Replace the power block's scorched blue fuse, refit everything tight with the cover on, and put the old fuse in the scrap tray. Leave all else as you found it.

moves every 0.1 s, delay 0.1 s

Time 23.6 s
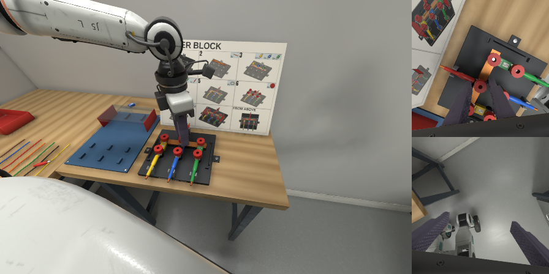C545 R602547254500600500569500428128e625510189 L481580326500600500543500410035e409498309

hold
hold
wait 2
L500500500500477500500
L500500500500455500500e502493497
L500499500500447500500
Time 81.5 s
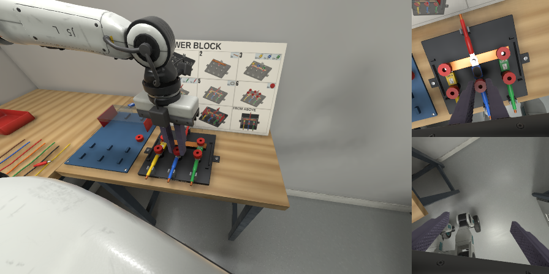C545 R602547254500600500569500428128e625510189 L479579314500600500598500482023e405501309

L500500500500447500500
L500500500500447500500e503491496
L500500500500448500500
L501500500500448500500
L501500500500448501500e504490495
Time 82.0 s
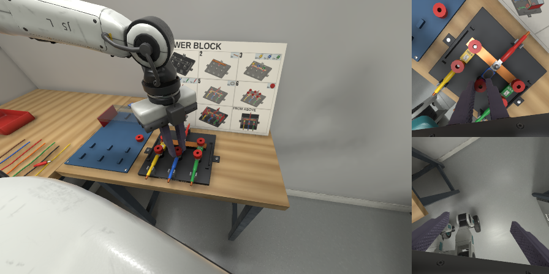C545 R602547254500600500569500428128e625510189 L479579313500600500568500574023e405496306

L501500500500447500500
L501500500500447500500
L501500500500448500500
L501500500500448500500e506487493
L501499501500447500500e505490495
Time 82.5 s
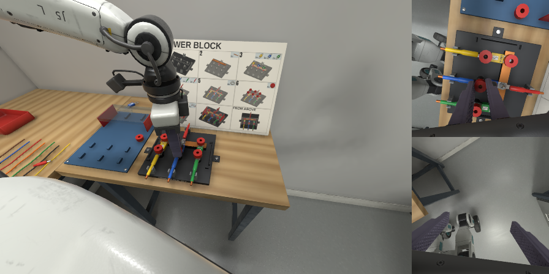C545 R602546254500600500569500428128e625510190 L479578313500600500474500597023e408489302

L501499501500447500500e503496498
L501499501500448500500e502497498
L501499501500448500500e502499499
L501499501500448501500e501501502
L501499501500447500500e501500501
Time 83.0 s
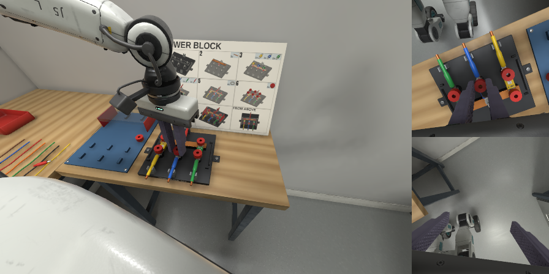C545 R602546254500600500569500428128e625510190 L479578313500600500404500529023e409486300

L501499501500447500500e500501501
L500499501500448500500e501500500
L500499501500448500500e500500500
L500499501500448501500e502498499
L500499501500447501500e501499499
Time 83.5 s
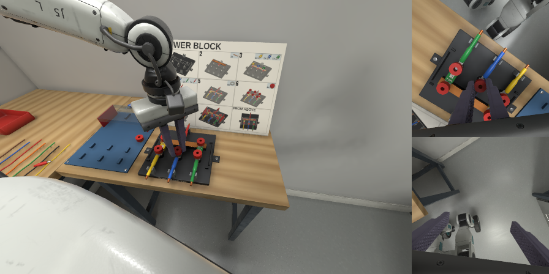C545 R602547254500600500569500428128e625510190 L479579313500600500424500435023e409487300

L500499501500451501510
L500499501500470501500e503494497
L500499501500490501500
hold
hold
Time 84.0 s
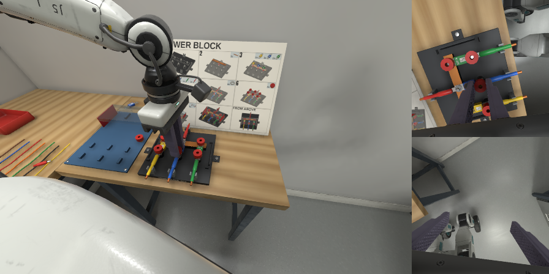C545 R602546254500600500569500428128e625510190 L479578314500600500472500404032e410485299

hold
L500501499500504500500
L500501499500523500500
L500500500500544500500
L499500500500553500500e492516510
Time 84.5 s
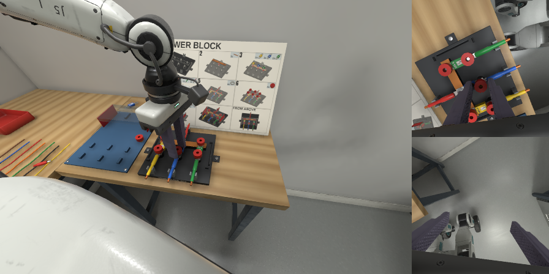C545 R602546254500600500569500428128e625510190 L479578313500600500449500414033e410486300

L500500500500554500500
L500500500499554500500
L500500500499555500500e495514508
L500500500500555499500
L500500500500554499500
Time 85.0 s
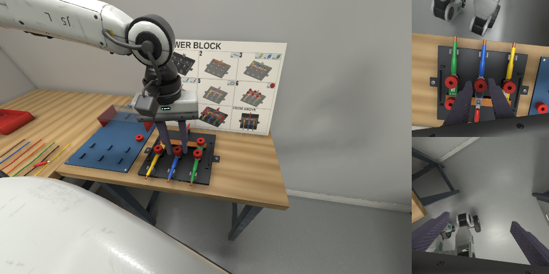C545 R602547254500600500569500428128e625510189 L479578313500600500400500501033e406494305

L500500500500554500500e498511506
L500500500500555500500
L500500500500555500500
L500500500500554500500e498510506
L500500500500554500500
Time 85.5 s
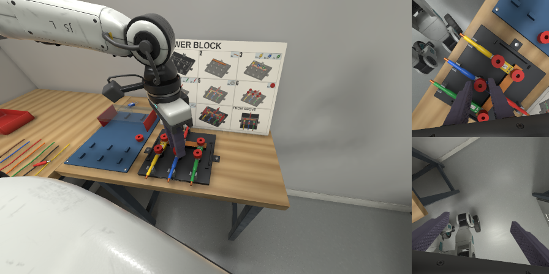C545 R602546254500600500569500428128e625510190 L479578313500600500451500587033e405499308

L500501500500554500500
L500500500499555500500e498510504
L500500500499555500500
L500500500500554500500
L500500500500554499500e500499499
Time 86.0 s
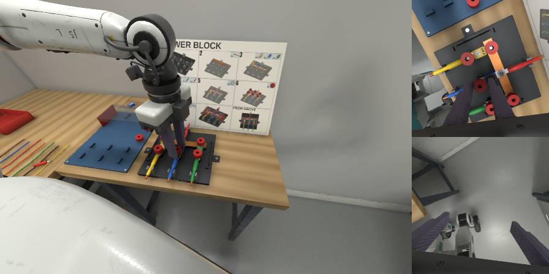C545 R602546254500600500569500428128e625510189 L479578313500600500551500586033e404504310

L500500500500555500500
L500500500500551500500
L500500500500531500500
L500500500500510500500
hold
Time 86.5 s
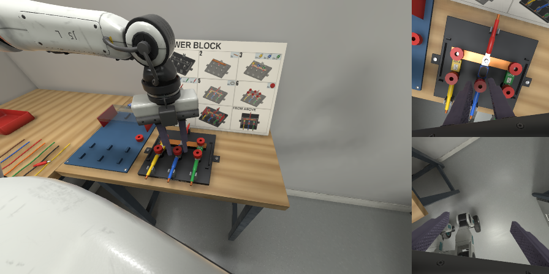C545 R602546254500600500569500428128e625510189 L479578314500600500597500524033e404505310

L500500500500500500467
hold
hold
hold
L500500500500496500500
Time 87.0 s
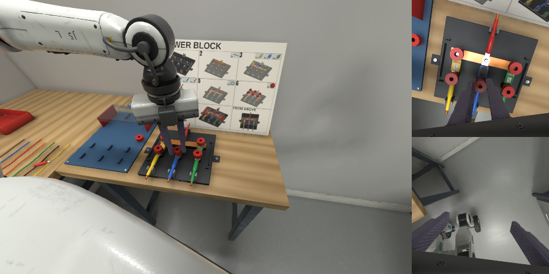C545 R602546254500600500569500428128e625510189 L479578314500600500597500523024e404505310

L500500500500477500500e502501501
L500500500500456500500
L501500500500447500500
L501500500500446500500
L501500500500446500500e501493497
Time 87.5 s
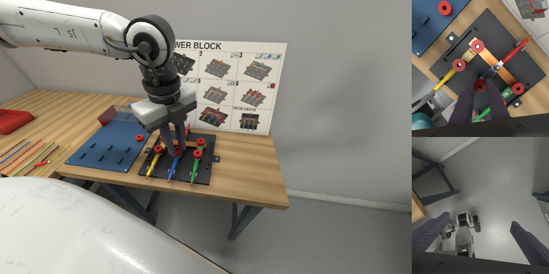C545 R602547254500600500569500428128e625510190 L479578314500600500563500578024e404503310

L501500500500445500500
L501500500500445500500
L501500500500446500500e501492496
L501500501500446500500
L501500501500445500500
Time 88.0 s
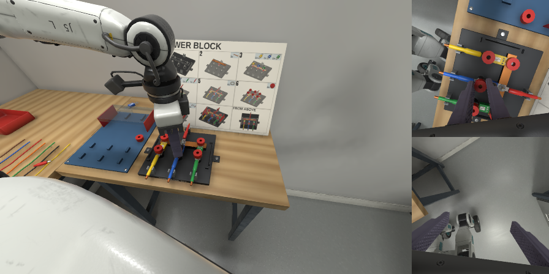C545 R602547254500600500569500428128e625510190 L479578313500600500464500593024e405498307

L501500501500445500500e502490494
L501500501500445500500
L501500501501445500500
L501500501501446500500e504488493
L501500501500446500500
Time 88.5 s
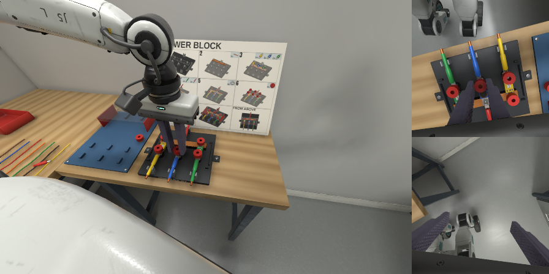C545 R602546254500600500569500428128e625510190 L479578313500600500401500515024e407491303

L500500501500445500500
L500500501501445501500e504491495
L500500501501446501500e503496499
L500500501500446500500
L500499501500449500500
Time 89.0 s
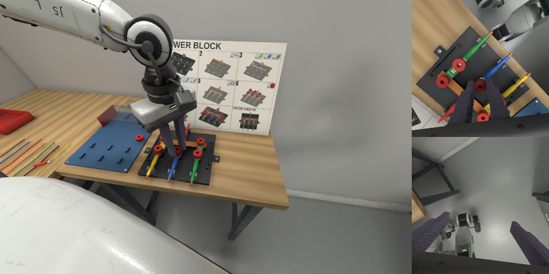C545 R602547254500600500569500428128e625510189 L479578313500600500437500422024e409487300

L500497500500468501500e505491493
L500495500
L500496500500499500500
hold
L500500500
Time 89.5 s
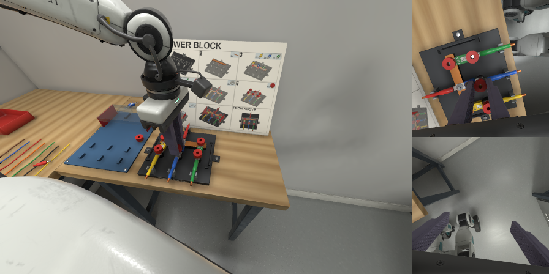C545 R602546254500600500569500428128e625510189 L479576314500600500471500404024e411483297

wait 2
L500498500
L499495500
L494490500500503500500
L487487500500507500500
L473492501500514500500
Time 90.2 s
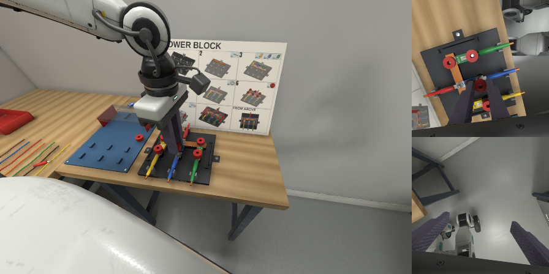C545 R602546254500600500569500428128e625510189 L478574314500600500469500405024e409483296

L459498502500521500500
L450500503500525500500e449544488
L446501503500527501500e450556487
L448508503500527502500e457568489
L453515503500525502500e467578492
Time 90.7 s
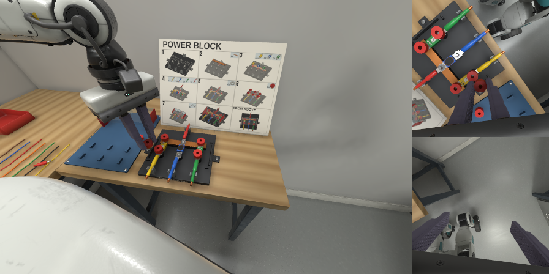C545 R602547254500600500569500428128e625510189 L456572315502600500435501424024e384503289

L465519502500518502500
L478518501500511502500
L489511500500506502500
hold
hold
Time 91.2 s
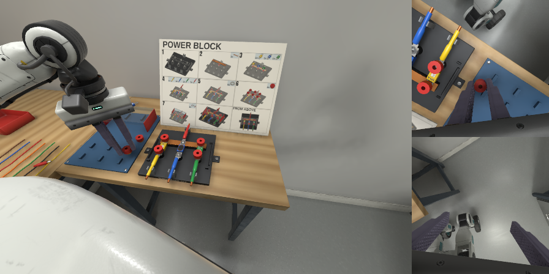C545 R602547254500600500569500428128e625510189 L440580315501600500415500447024e375539287

hold
L500504501
L500507501
L500510500
L500512499
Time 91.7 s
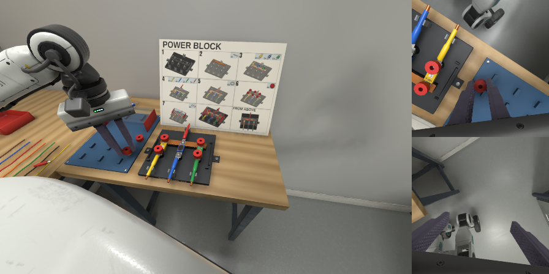C545 R602547254500600500569500428128e625510189 L439582316500600500415500447024e375540288

L500510500
L500507500500500500510
L500503500e498501498
hold
hold
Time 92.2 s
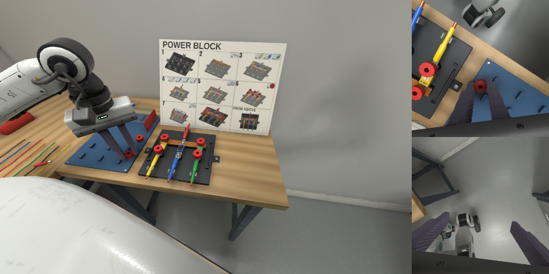C545 R602547254500600500569500428128e625510190 L439586316500600500415500447024e375544287

hold
hold
hold
hold
L500494500
L501488500
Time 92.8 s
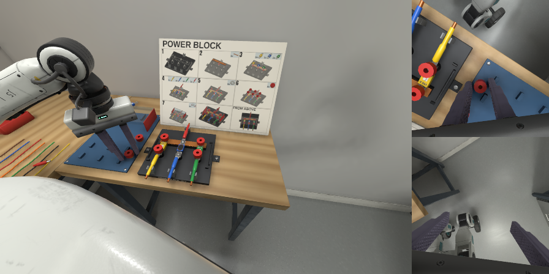C545 R602546254500600500569500428128e625510190 L439586316500600500415500447034e375544287

L506480499500503500500
L514476497500507500495
L528479493501515500500e511426502
L541486489500522499490e524424507
L548493487499526499500e536432513
